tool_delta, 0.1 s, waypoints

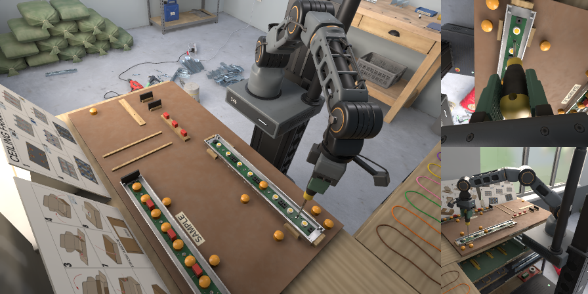R 280 474 377, 0 100 0, -46 0 -89, 31. Base. Camera 680, 6 71 70, 100 -9 0

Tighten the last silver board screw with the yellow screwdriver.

R500501504500500558491 B500500500
